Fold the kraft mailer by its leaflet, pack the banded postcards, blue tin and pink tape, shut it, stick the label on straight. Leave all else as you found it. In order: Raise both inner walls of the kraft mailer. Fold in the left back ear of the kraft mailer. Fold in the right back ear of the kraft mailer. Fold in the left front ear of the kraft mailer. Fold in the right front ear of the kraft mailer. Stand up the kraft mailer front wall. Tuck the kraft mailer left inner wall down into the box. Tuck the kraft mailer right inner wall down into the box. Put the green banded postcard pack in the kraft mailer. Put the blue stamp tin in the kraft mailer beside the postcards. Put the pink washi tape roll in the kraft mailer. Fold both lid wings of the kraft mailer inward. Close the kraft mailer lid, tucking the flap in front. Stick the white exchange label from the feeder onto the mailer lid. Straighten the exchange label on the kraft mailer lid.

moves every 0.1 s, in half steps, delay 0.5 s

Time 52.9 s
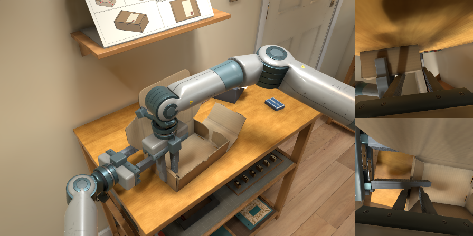C538 R489660382501600500572499569035e565590420 L480645401565512575425500566059e464647270

R505504507496502500490
R505504507496502502490
R505504509498502500490 L496530496
R507504509498502502490 L496510496
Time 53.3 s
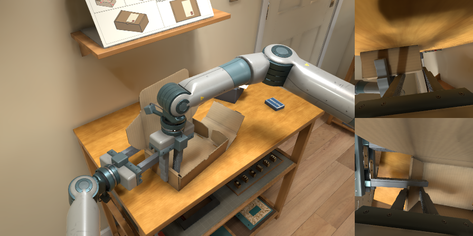C538 R490661382490599492571512569039e571592427 L482646401565511575425501566059e464648271

R507504509498502502490 L496492496
R507504509496502502490 L496490496
R507504509500504500490 L496488496
R502504500507504489490
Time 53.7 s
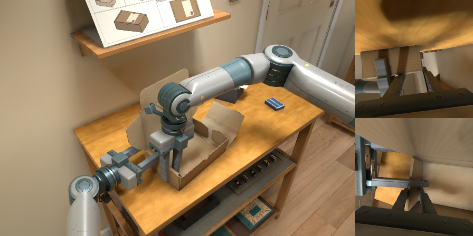C538 R490661382490599491571513569035e571593427 L482646401565511575424502566059e464648271

R495502495516502482490 L502494498
R495500493514502484490
R497500494507502493490
R502500498502500500490
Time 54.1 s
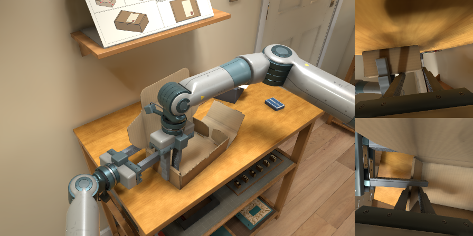C538 R490660383491599492571512569029e572593427 L481645401565513575424502566059e464648271

R502500502498500502491
R502500502498500502492
R502500500498500502493
R502500500500500500494
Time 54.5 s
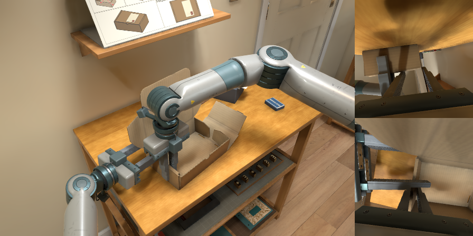C538 R489661382500600500572500569019e566590421 L480645401565512575425501566059e464647271

R502498500500500500495
hold
hold
hold
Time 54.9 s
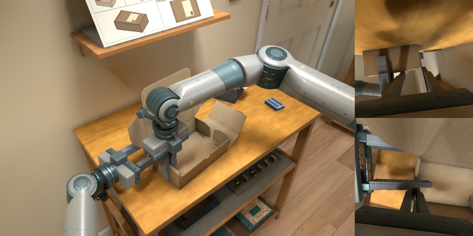C538 R489661382500600500572500569010e566590420 L481645401565512575425500566059e464647271

hold
hold
R502498502500502500508 L504506500
L504518500
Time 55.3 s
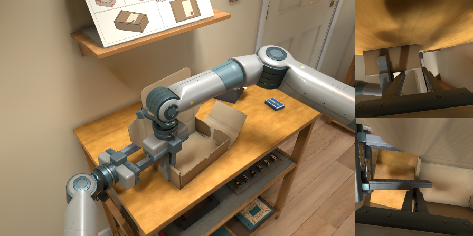C538 R489661382500600500572500569008e565590420 L481645401565512575425500566059e464647271

L504546500e507520505
L504566500
L504572500
L502574500
R502498500500500500508 L502572500
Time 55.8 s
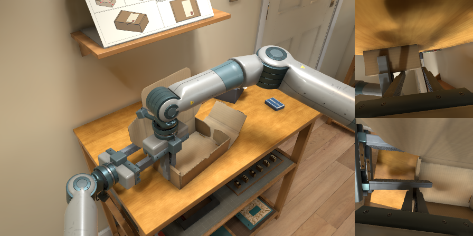C538 R489661382500600500572500569009e566590420 L481645401565512575425500566059e464647271

R498502504 L498502504500500500500
hold
hold
hold
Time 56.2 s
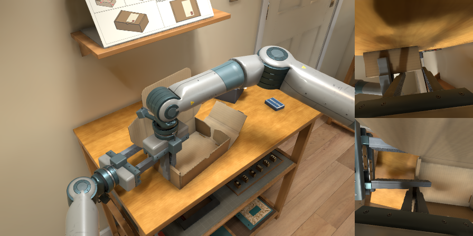C538 R489661382500600500573500569009e565591420 L481646401566509575425501566058e464649271

R504500500
L502526498501500510500
L502570496502498516500e516536500
L502590496500498518500e518544500
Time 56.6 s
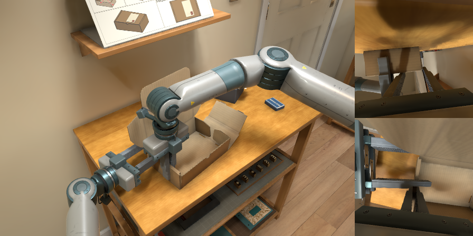C538 R489661382500600500572500569009e565591420 L480646401566508575425506566060e464650272

L502594496
R502500502500500498510
R496504504500500500504 L496504504500500500500
R495504505500500500497
